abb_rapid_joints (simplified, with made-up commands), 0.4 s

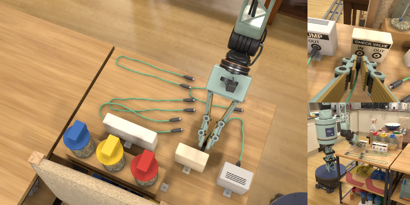R joints 3 65 115 60 51 -1, 557 196 806, -35 69 -63, 89 46 0, 11. Torso joints 229. Base. Camera 379 520 1795, 36 -25 -90, -63 -78 -3
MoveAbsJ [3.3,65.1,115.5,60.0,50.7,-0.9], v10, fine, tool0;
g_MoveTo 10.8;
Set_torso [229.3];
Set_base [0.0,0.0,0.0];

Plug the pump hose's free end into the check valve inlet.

MoveAbsJ [2.3,65.1,115.9,60.8,50.5,-1.0], v30, fine, tool0;
g_MoveTo 0.4;
Set_base [0.0,-0.1,0.0];
